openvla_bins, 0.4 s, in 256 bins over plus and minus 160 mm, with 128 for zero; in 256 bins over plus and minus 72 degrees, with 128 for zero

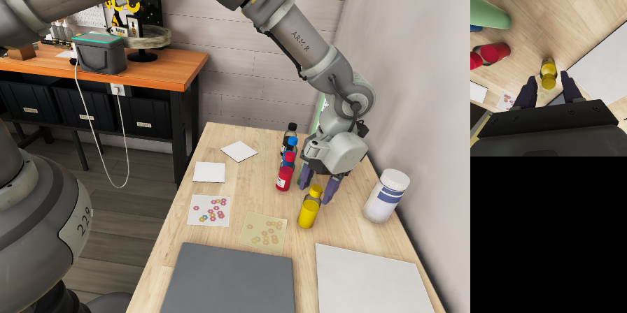R 180 75 587, -7 80 59, 70 46 -55, 48. Camera 1370, 8 -81 -59

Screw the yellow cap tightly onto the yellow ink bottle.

130 111 116 129 131 124 130
